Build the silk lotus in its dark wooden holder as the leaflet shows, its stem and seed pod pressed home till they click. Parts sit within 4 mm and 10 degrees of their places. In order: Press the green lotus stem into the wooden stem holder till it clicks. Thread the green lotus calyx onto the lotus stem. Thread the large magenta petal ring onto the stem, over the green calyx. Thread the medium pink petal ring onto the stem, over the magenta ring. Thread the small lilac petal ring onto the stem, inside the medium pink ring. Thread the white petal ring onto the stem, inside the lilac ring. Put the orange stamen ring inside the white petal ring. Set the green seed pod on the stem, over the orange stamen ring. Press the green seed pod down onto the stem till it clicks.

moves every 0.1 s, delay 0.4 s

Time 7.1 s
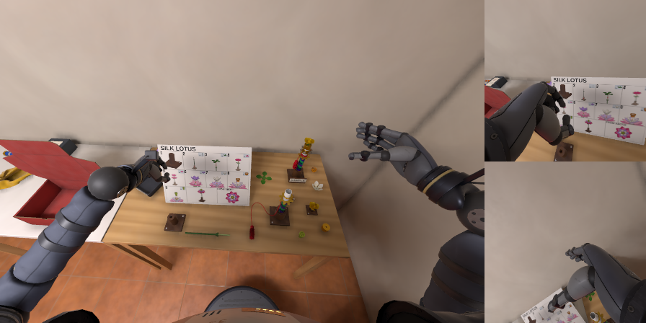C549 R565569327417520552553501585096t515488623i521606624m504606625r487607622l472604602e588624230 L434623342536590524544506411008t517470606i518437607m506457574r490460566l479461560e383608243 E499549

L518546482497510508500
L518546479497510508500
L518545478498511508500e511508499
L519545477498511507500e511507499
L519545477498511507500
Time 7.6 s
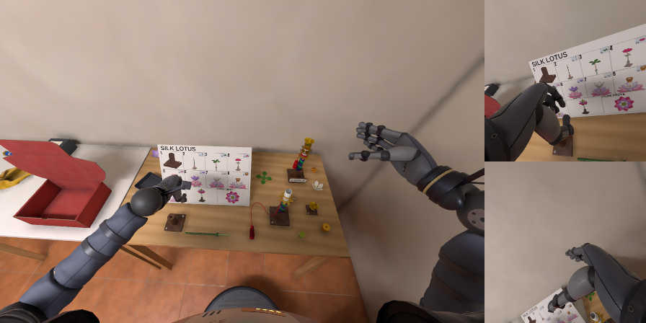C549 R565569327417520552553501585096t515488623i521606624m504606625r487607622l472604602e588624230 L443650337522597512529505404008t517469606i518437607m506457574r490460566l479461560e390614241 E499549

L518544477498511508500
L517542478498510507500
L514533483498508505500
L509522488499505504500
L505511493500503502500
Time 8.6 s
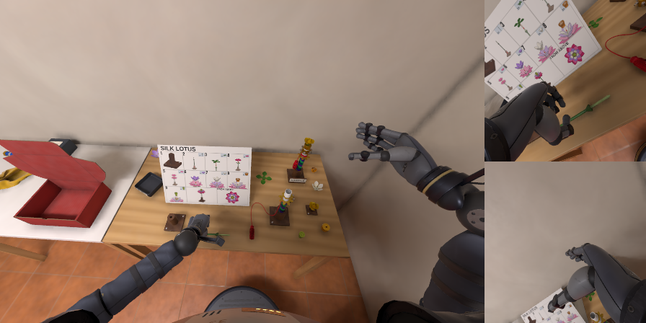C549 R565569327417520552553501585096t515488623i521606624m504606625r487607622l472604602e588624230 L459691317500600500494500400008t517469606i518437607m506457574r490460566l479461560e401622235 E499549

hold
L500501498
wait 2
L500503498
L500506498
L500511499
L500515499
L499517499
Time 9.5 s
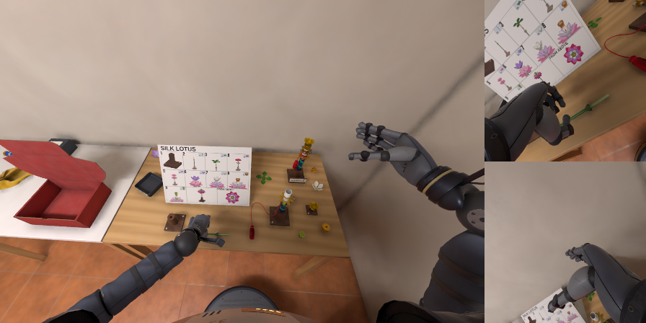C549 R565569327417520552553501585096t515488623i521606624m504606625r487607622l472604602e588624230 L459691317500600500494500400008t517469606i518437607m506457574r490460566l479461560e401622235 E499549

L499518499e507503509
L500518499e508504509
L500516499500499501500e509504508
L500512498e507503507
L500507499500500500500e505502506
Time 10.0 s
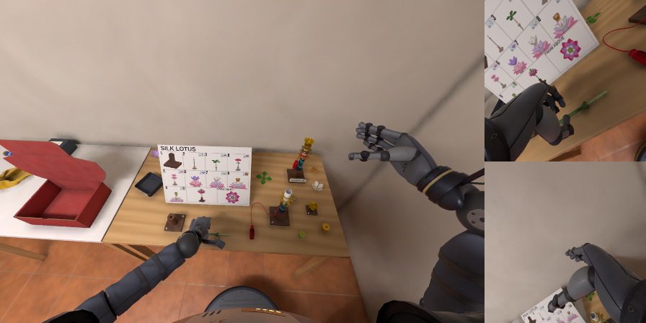C549 R565569327417520552553501585096t515488623i521606624m504606625r487607622l472604602e588624230 L459698317500600500494500400008t517469606i518437607m506457574r490460566l479461560e404624235 E499549

L500504499
hold
hold
Lt500496500i500503501
Lt500495500i500504501
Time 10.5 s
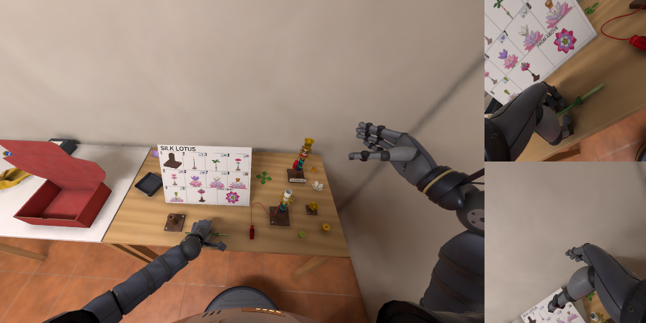C549 R565569327417520552553501585096t515488623i521606624m504606625r487607622l472604602e588624230 L459705317500600500494500400008t517469606i518437607m506457574r490460566l479461560e406625236 E499549

Li500505500
Li500505500
Lt500499500i500505500
Lt500499500i500505500
Lt500498500i500505500
Lt500501499i500501499
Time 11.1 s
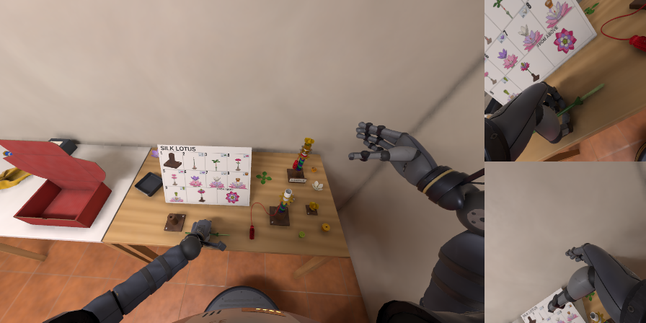C549 R565569327417520552553501585096t515488623i521606624m504606625r487607622l472604602e588624230 L459705317500600500494500400002t517465606i518441608m506457574r490460566l479461560e407625236 E499549

Lt501498498i501502498m500500498r500500498l500499498
Lm500500497r500500497l500500497
Lt501496498i501503499m500500497r500500497
L501499499t500497499m500500497r500500497l501500497
L501496499i500503499m500500497r500500497
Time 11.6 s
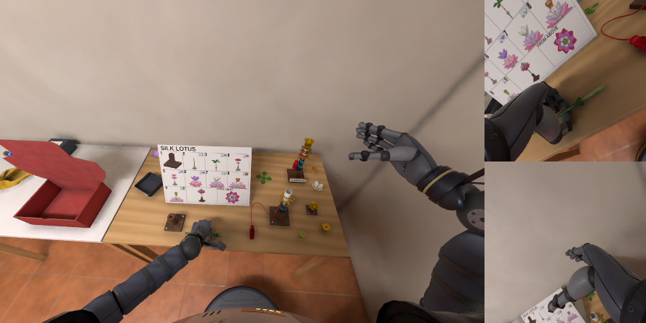C549 R565569327417520552553501585096t515488623i521606624m504606625r487607622l472604602e588624230 L459705317500600500494500400000t517465607i519445608m506457574r490460566l479461560e407625236 E499549

L500492499t500497499m500500497r500500497l501499498
L499488499m500500497r500500497l500500498
L500483499m500500497l500500498
L500480499
L500483499t501496499m500499498r500499499l500499499
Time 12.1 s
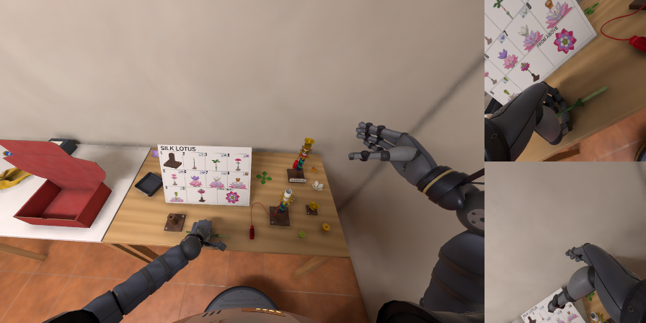C549 R565569327417520552553501585096t515488623i521606624m504606625r487607622l472604602e588624230 L459704317500600500494500400000t517464606i519446607m506456569r490460562l479461556e406625235 E499549

L500489499
L500495499
Lr500499499l500499499
hold
hold
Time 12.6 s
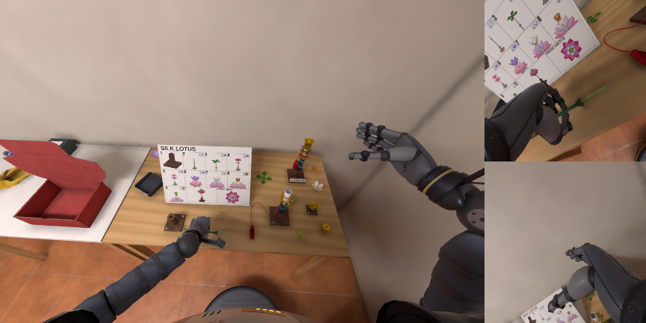C549 R565569327417520552553501585096t515488623i521606624m504606625r487607622l472604602e588624230 L459695317500600500495500400000t517464606i519446607m507456565r490460559l479460553e403623235 E499549

L495496496501499498500
L490490492503498496500
L482482486506496492500
L475474482509493489500e472481472
L472470479510492487500
L471469478510493486500
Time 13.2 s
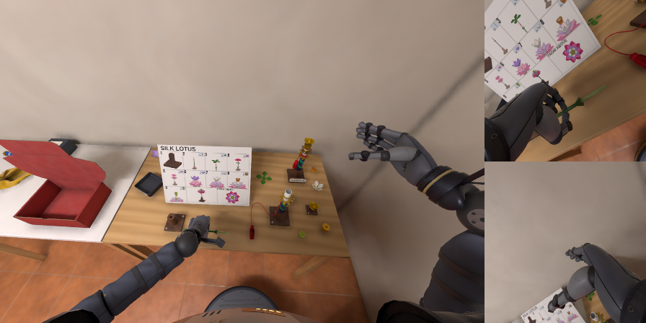C549 R565569327417520552553501585096t515488623i521606624m504606625r487607622l472604602e588624230 L458693316501600500495501400000t518464606i519446607m507455565r490458558l478459552e401622234 E499549

L470469478511493486500
L471470479511492487500
L473472481510492486500
L474474484510492486500
L476478489509492486500
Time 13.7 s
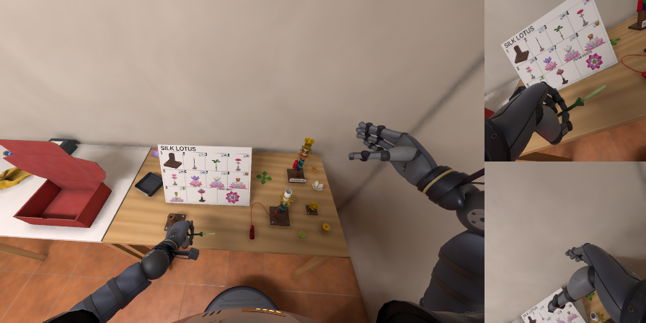C549 R565569327417520552553501585096t515488623i521606624m504606625r487607622l472604602e588624230 L446678308520596517508515402000t518464606i519446607m507455565r490458558l478459552e387611216 E499549

L479482494508492485500
L482486500508492485500
L485491504507492485500
L489495510506493484500
L492497515506493483500
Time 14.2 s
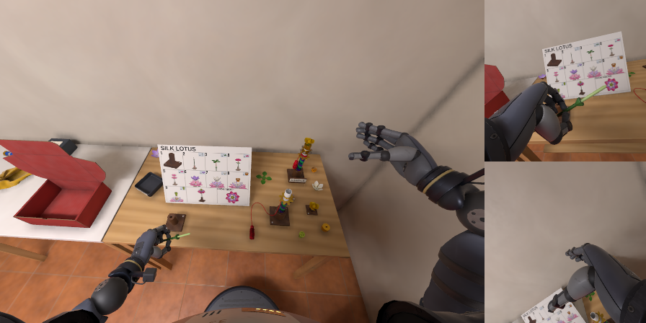C549 R565569327417520552553501585096t515488623i521606624m504606625r487607622l472604602e588624230 L432662300540583538528528408000t518464606i519446607m507455565r490458558l478459552e390599190 E499549

L494499519505493483500
L495501521505493483500
L496502521505494484500
L497502520505494484500
L497502520505493483500
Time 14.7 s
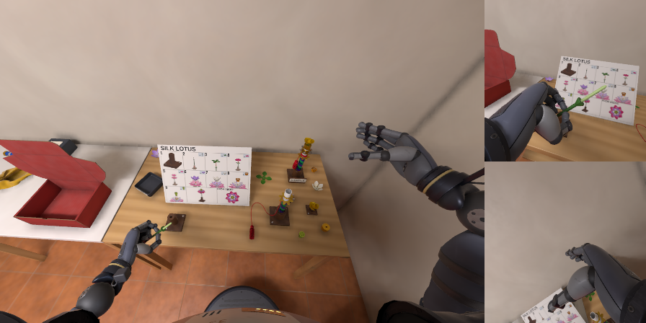C549 R565569327417520552553501585096t515488623i521606624m504606625r487607622l472604602e588624230 L425656305556563554549528417000t518464606i519446607m507455565r490458558l478459552e401604184 E499549

L497502521504493483500
L496501521504494484500
L496501521505494484500
L497502520505494484500
L498502518504494485500
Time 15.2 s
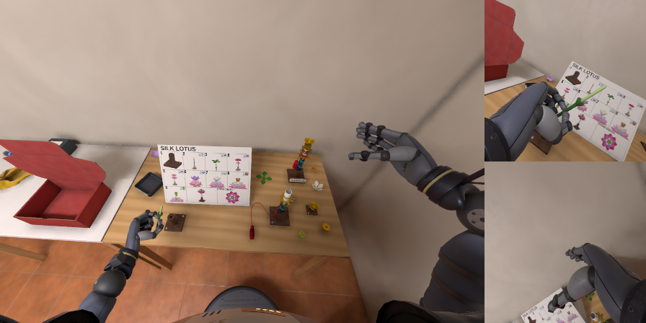C549 R565569327417520552553501585096t515488623i521606624m504606625r487607622l472604602e588624230 L423656318565537567566516427000t518464606i519446607m507455565r490458558l478459552e409615192 E499549

L499501513503495489500e513512520
L499501508502497493500e509508516
L499501503e504505511
hold
hold
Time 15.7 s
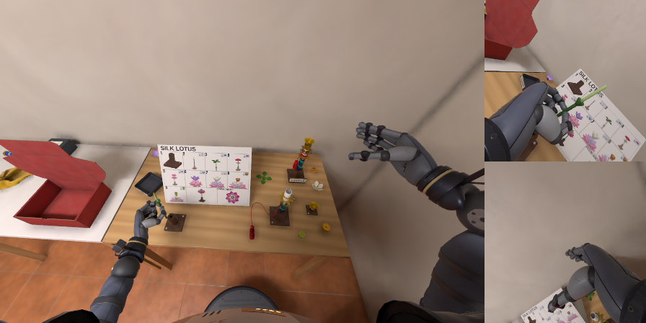C549 R565569327417520552553501585096t515488623i521606624m504606625r487607622l472604602e588624230 L421655330564511576577500436000t518464606i519446607m507455565r490458558l478459552e417623203 E499549

hold
L500502499
L500504499
L500506499500500499500
L500508498
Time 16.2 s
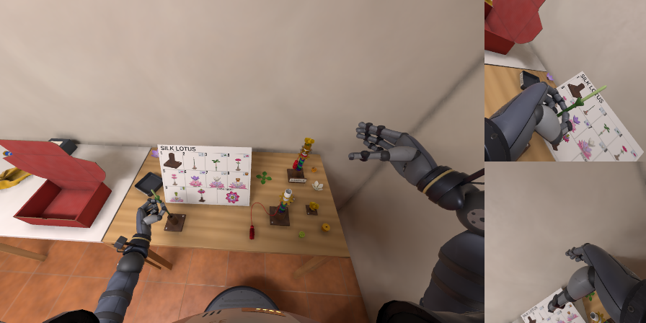C549 R565569327417520552553501585096t515488623i521606624m504606625r487607622l472604602e588624230 L421655333562505578578496438000t518464606i519446607m507455565r490458558l478459552e420625205 E499549

L500510498
L500510499
L500511499
L500512499
L500513499
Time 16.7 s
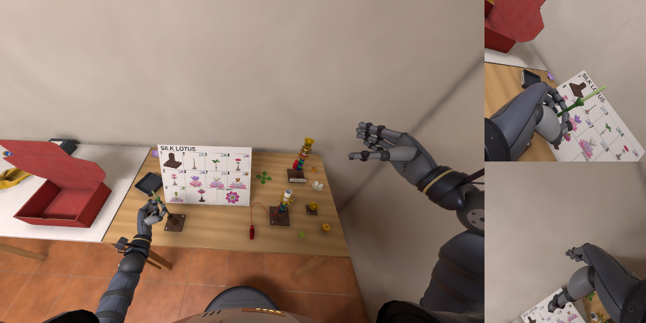C549 R565569327417520552553501585096t515488623i521606624m504606625r487607622l472604602e588624230 L421657333562505578578495438000t518464606i519446607m507455565r490458558l478459552e420625206 E499549

L500515499
L500517499
L500518498
L500518499
L500517499
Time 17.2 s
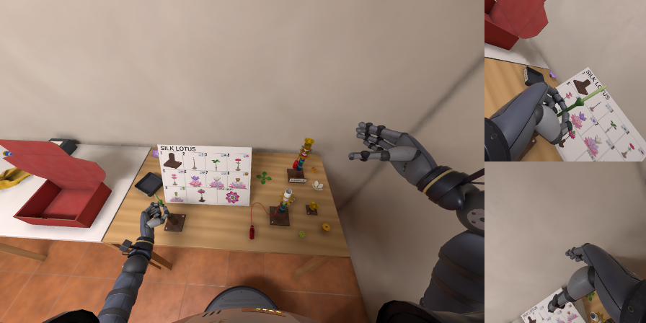C549 R565569327417520552553501585096t515488623i521606624m504606625r487607622l472604602e588624230 L421664333562505578578495438000t518464606i519446607m507455565r490458558l478459552e421627209 E499549

L500512499
L500507499
L500504498
hold
hold
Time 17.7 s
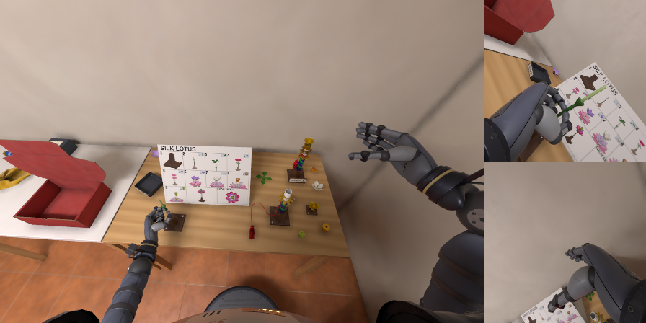C549 R565569327417520552553501585096t515488623i521606624m504606625r487607622l472604602e588624230 L421673333562505578578495438000t518464606i519446607m507455565r490458558l478459552e423628214 E499549

Lt500493496i501506498l500500501
Lt502484490i503514492m500500501r499500501
Lt504475480i506523482
Lt505472477i507525477m500500499r500499499l501500500
L500502499i507526477l501500499
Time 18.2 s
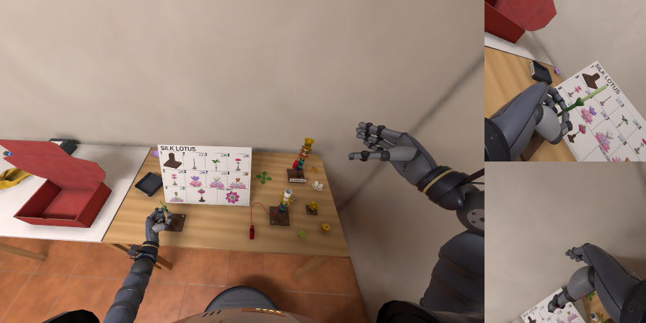C549 R565569327417520552553501585096t515488623i521606624m504606625r487607622l472604602e588624230 L421675333562505578578495438000t518463606i519446607m507455565r490458558l478459552e423629215 E499549

L500503499t505474481r500499498
L499505499t504475484i507527476m500500499l500500499
L499508499t504476484i507528474
L499511498
L499514498
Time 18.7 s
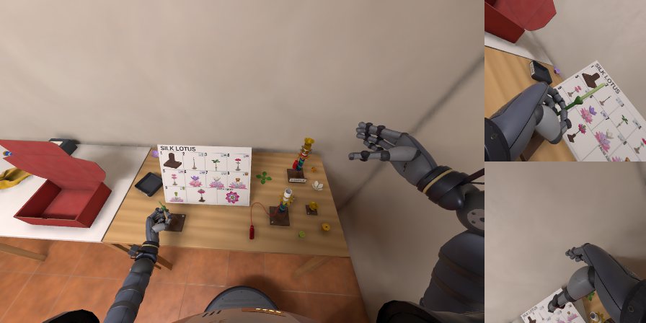C549 R565569327417520552553501585096t515488623i521606624m504606625r487607622l472604602e588624230 L421675333562505578578495438000t518459602i519446608m507455564r490458557l479459552e423629215 E499549

L498516499t504475482
L498517498498500499500
L497517498
L497517498
Lt501479487i507528472
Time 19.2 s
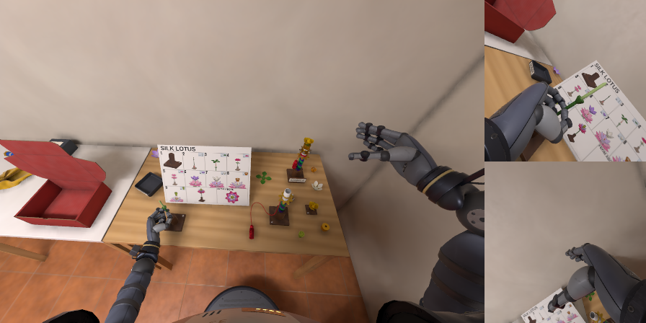C549 R564569327417520552553501585096t515488623i521606624m504606625r487607622l472604602e587625231 L420676334562504578578497438000t520459602i519446608m507455563r490457556l478459551e423629218 E499549

hold
Lt501479489i507526472m500499499
hold
Lt501480490i507525473r500499499l500499499
Lt500483493i506522477m500500499
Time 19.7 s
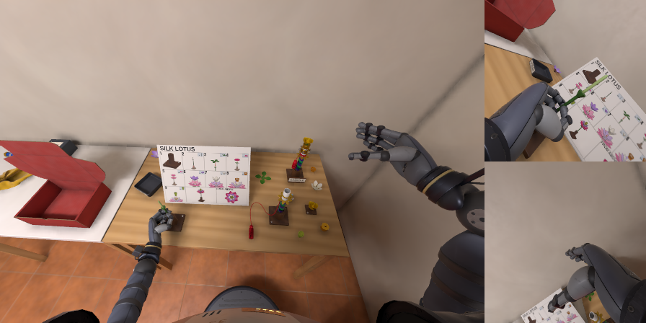C549 R564569327417520552553501585096t515488623i521606624m504606625r487607622l472604602e586625231 L421678334562506578578498438000t521455598i519450609m507455563r490457556l478459551e423630219 E499549

Lt499487496i505519481m500500498r500499498l500499498
Lt499490499i504516485m500499498r500499498
Lt498494501i503512489m500499498r500499498l500499498
L492508499t498497503i502508492r500499498
L492506499t497500504i501505494r500500499l501500500
L493501498t497501505i501504495m500501502l500501501
L493497498m500501503r500501501l501501502
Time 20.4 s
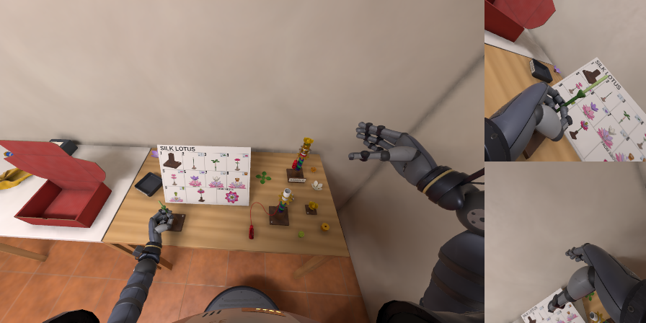C549 R564569327417520552553501585096t515488623i521606624m504606625r487607622l472604602e586625231 L421678334562506578578498438000t521455599i519450610m507454561r490456555l478457550e424630219 E499549

L494493499t498501504i501505495m500501504r500501502l501501503
L495490499i501505495m500501504r500502503l501501503
L496490497i501504496m500501504r500501503l501501503
L497493497t501498499i501503497m500501503r500501503l501501503
L497495497m500500503
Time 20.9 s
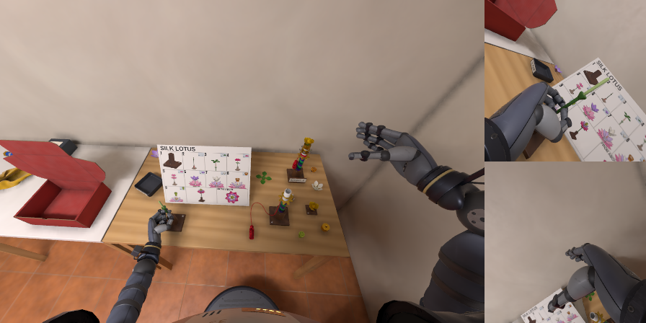C549 R564569327417520552553501585096t515488623i521606624m504606625r487607622l472604602e587624230 L421678333562506578578495438000t518459603i519447611m507455561r490456555l478458549e424629217 E499549

Lm500500502r500501502l500501502
Lm500500502
hold
Lt501498499i500503498
Lt500499499i500501499
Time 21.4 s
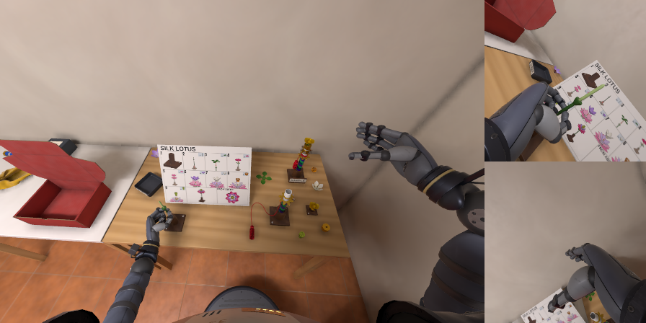C549 R565569327417520552553501585096t515488623i521606624m504606625r487607622l472604602e588624230 L421674333562505578578495438000t516462607i519447610m507456567r490458560l479459554e423629215 E499549

Lt500501500i500499500m500500499
Lt500502500i500498500
Lt500503500i500497500
Lt500504499i500496499
Lt501510500i499487498m500500503r500500502l500500502
Lm500500505l501501502
Lt501505500i499493499r500500502l501501503
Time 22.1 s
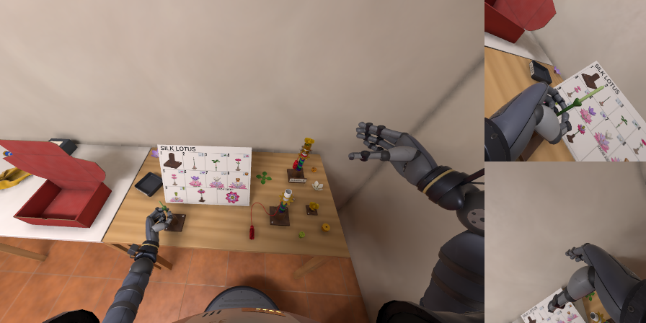C549 R565569327417520552553501585096t515488623i521606624m504606625r487607622l472604602e588624230 L421674333562505578578495438000t516464607i519445611m507456568r490459561l478460555e423629215 E499549

Li499499499m499500503r500500502l500500502
Lr500500502l500500502
L500501498r500500502
L499501498m500500501e503502506
L497501496r500501501
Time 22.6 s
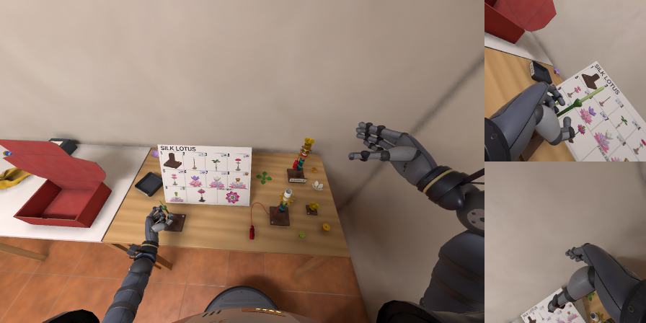C549 R565569327417520552553501585096t515488623i521606624m504606625r487607622l472604602e588624230 L420674333562505578578495438015t517474607i518432609m507456572r490459563l479461557e423628214 E499549

L495500492
L490498485
L484496480
L482493477
L483490477
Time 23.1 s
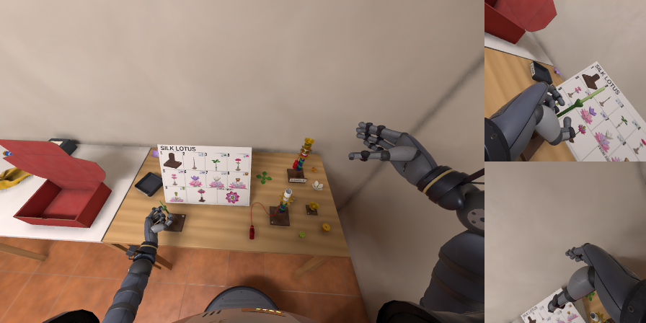C549 R565569327417520552553501585096t515488623i521606624m504606625r487607622l472604602e588624230 L420674332563505578578495438014t517474607i517432608m506456574r490460566l479461559e423629214 E499549

L489493486
L497498495
hold
hold
hold
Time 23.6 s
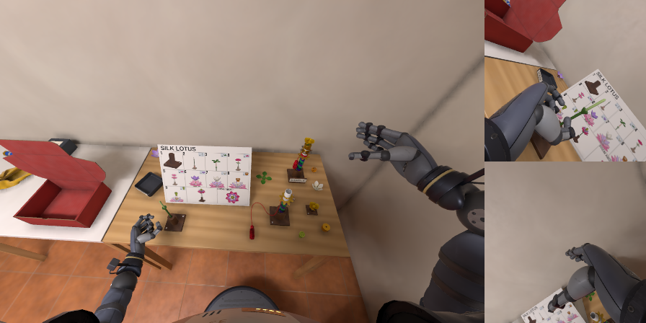C549 R565569327417520552553501585096t515488623i521606624m504606625r487607622l472604602e588624230 L411670321562505578578495438014t517474607i517432608m506456574r490460566l479461559e418625205 E499549

hold
R493500505500497497500 L501493497499500501500t499505500i499495500
R485498514499494493500 L502484494497499502500
R481493520497493488500 L503472490495498504500
R480487521496494485500 L505460488494497506500
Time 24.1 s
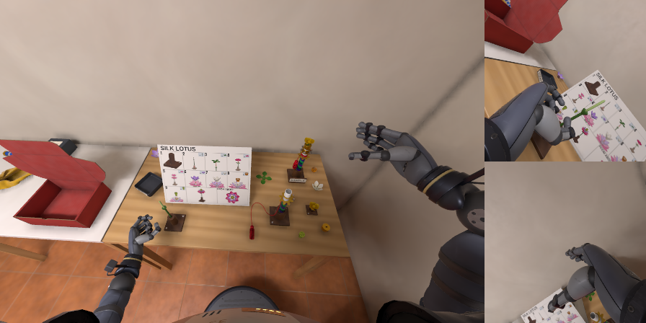C549 R565569327417520552553501585096t515488623i521606624m504606625r487607622l472604602e588624230 L411670321563505578578495438014t517474607i517432608m506456574r490460566l479461559e418624204 E499549

R483486520495495483500 L507455489493497506500
R487487518494496483500 L510454493493499504500
R490487517495498483500 L513457501493500501500
R493488516496500483500 L517461511493501498500
R497490512497501486500 L520465521494503494500
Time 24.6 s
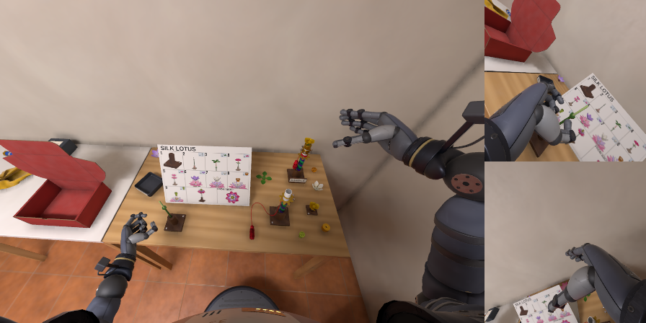C549 R555565336418539542544496590096t515488623i521606624m504606625r487607622l472604602e599617246 L413656317559516579581495441022t516479607i516428608m506456574r490460566l479461559e417618193 E499549

R499492507498501491500 L523469528495504492500e462502538
R500496502499500495500 L525470531495505491500e462504548
R500499499 L525470531494505491500
L525471531494505491500
L525471532494505491500
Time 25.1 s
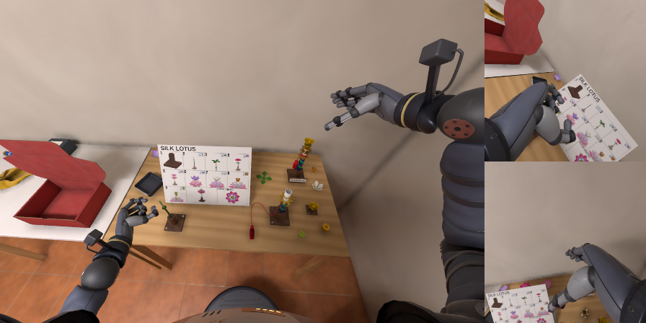C549 R552560345433565535540492591096t515488623i521606624m504606625r487607622l472604602e612596269 L422634323562524575579484440022t516479607i516427608m506456574r490460566l479461559e406612189 E499550

L525471533494505491500
L525471532494505491500
L524472530495505491500e496500562
L522474528495505492500
L516481520496503494500
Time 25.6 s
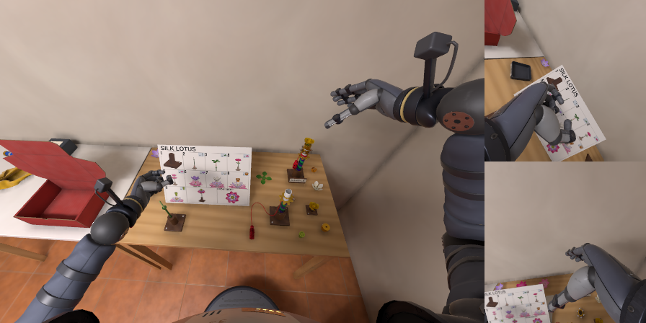C549 R552559346434567535540491591096t515488623i521606624m504606625r487607622l472604602e613593272 L437617341572520566569464437022t516479607i516427608m506456574r490460566l479461559e391614215 E499549

L510488511498502496500
L505494504
hold
hold
hold
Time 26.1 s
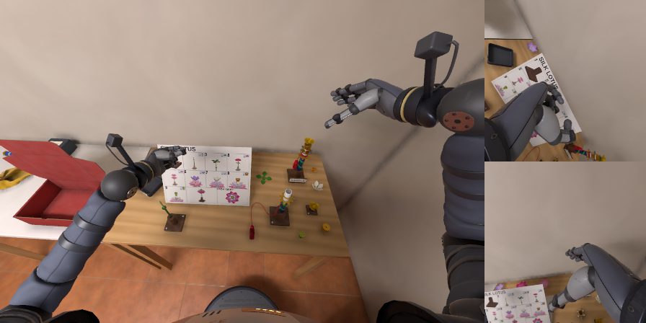C549 R552559345434567535540491591096t515488623i521606624m504606625r487607622l472604602e613593271 L448604356579515559558449436022t516479607i516427608m506456574r490460566l479461559e389614242 E499549

hold
hold
R501501497
hold
hold
hold
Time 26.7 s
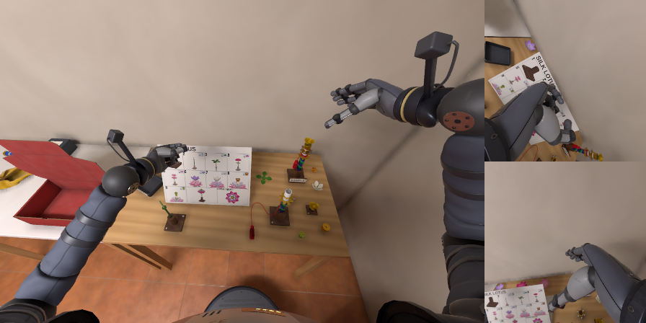C549 R552559345434567535540491591096t515488623i521606624m504606625r487607622l472604602e613593271 L449603357580515559557449435022t516479607i516427608m506456574r490460566l479461559e390614244 E499549

hold
B502500497
B508500487
B516500472
R502502501 L502502502 B524499457
B531498445
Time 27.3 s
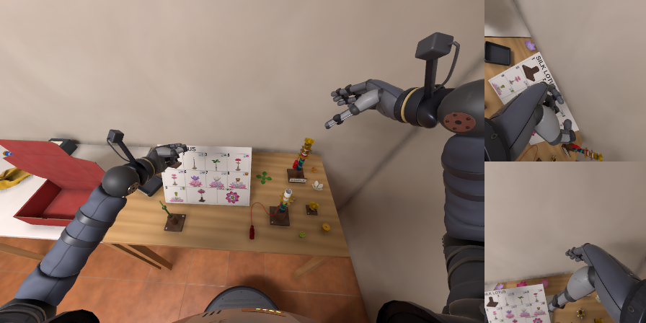C549 R552560345434567535540491591096t515488623i521606624m504606625r487607622l472604602e613594271 L449603357580515559557449435022t516479607i516427608m506456574r490460566l479461559e390614244 E499549

R504503502 B536498438
L503501500 B540498434
B542497430
R501500497 B541497429
B538497434
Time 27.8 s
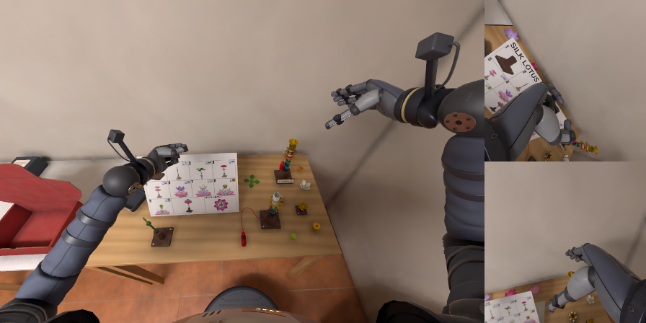C549 R552559345434567535540491591096t515488623i521606624m504606625r487607622l472604602e613594272 L449603357580514559557449435022t516479607i516427608m506456574r490460566l479461559e391614245 E499550

R500502507499501500500 L500502506 B535498441
B530498450
R499500499500500500500 L498500499 B524499461
B515499475
R499497492 B507499489
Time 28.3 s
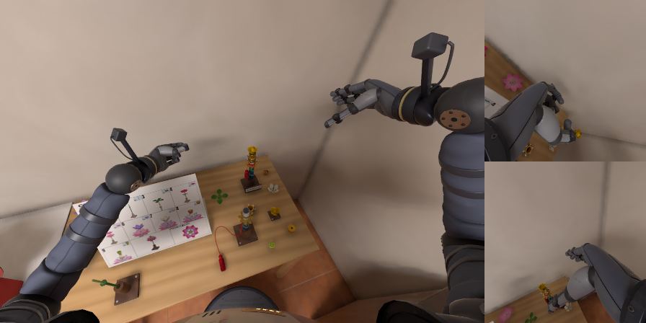C549 R552559348434567535540491591096t515488623i521606624m504606625r487607622l472604602e612594276 L450602360580514559557449435022t516479607i516427608m506456574r490460566l479461559e391614251 E499550

L498497494
hold
R498500501 L498501501
hold
hold
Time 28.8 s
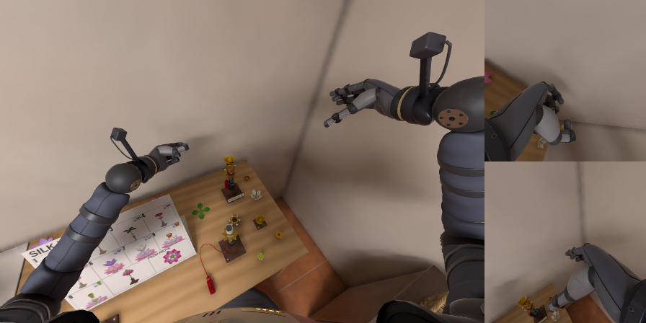C549 R552560348434567535540491591096t515488623i521606624m504606625r487607622l472604602e611593275 L449603360580515559557449435022t516479607i516427608m506456574r490460566l479461559e390614249 E499549

hold
hold
hold
hold
L500501500497501501500 B500500500
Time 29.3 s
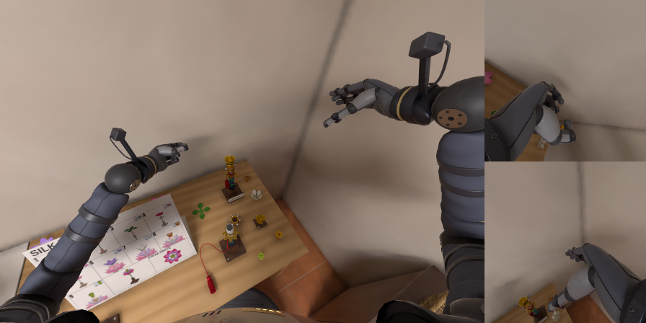C549 R552560348434567535540491591096t515488623i521606624m504606625r487607622l472604602e612593275 L449603360580515559557449435022t516479607i516427608m506456574r490460566l479461559e391614249 E499549

L501502499494502501500
L501503499490504502500
L501504498486506503500
L501506497484506504500
L501508497484506504500
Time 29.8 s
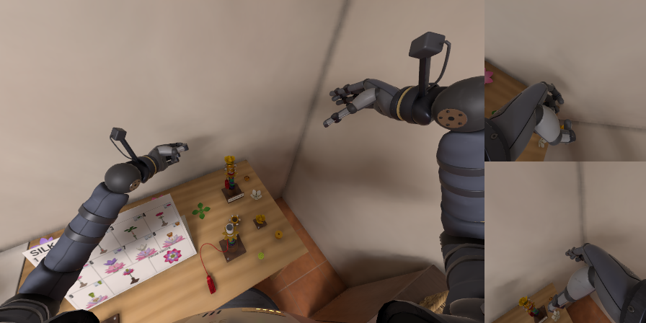C549 R552560348434567535540491591096t515488623i521606624m504606625r487607622l472604602e612593276 L449603360580516558557448436022t516479607i516427608m506456574r490460566l479461559e390613250 E499549

L504511498483504504500
L507515497483502504500
L511520497484499505500
L513524497485496506500
L515528497486494507500
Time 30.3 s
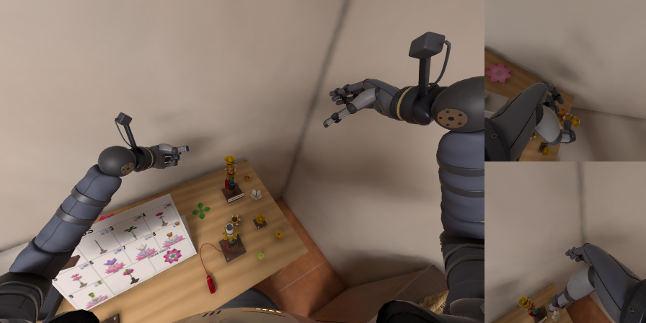C549 R552560348434567535540491591096t515488623i521606624m504606625r487607622l472604602e612593276 L450607358584533544554436446022t516479607i516427608m506456574r490460566l479461559e386606259 E499549

L517533496486492507500
L517536496486491508500e522507516
L514537495487491509500e522506515
L510537493487492510500e521506512
L507539492487493511500e521506510
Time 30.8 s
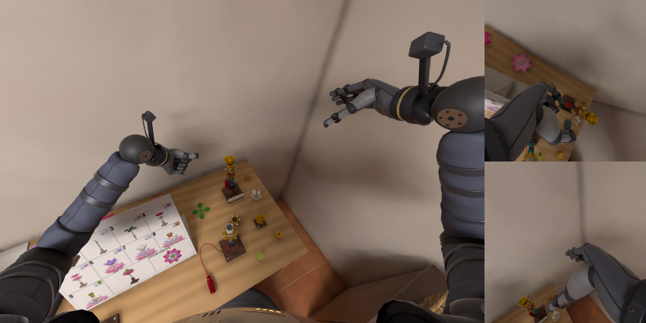C549 R552560348435567535540491591096t515488623i521606624m504606625r487607622l472604602e612593276 L456619356578553534562428469022t516479607i516427608m506456574r490460566l479461559e392607270 E499549

L503540491488494512500e519505509
L499541490488495513500
L496541490488495514500
L494541490489495515500
L492540491490496515500
